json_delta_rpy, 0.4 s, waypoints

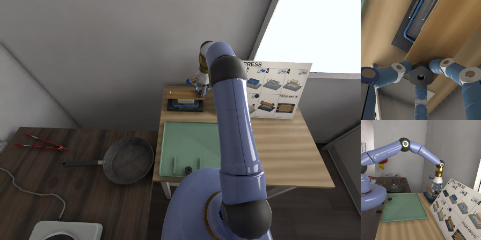R 654 55 106, 0 0 -100, 100 2 0, 28, tips 0 -22 146, 19 10 147, -19 12 146. Base. Camera 12 154 772, 56 2 -83, 3 -100 0

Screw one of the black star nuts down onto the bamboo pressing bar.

{"arm": {"position": {"x": 0.4, "y": -0.6, "z": 1.7}, "rotation": {"roll": -0.5, "pitch": 0.0, "yaw": -54.2}, "grip": 0.10, "thumb": {"thumb_x": 0.0, "thumb_y": 13.4, "thumb_z": -6.3}, "index": {"index_x": -18.7, "index_y": -8.7, "index_z": -9.5}, "middle": {"middle_x": 15.7, "middle_y": -9.3, "middle_z": -8.4}}, "base": {"forward": 0.2, "left": 0.2, "turn_left": 0.0}}
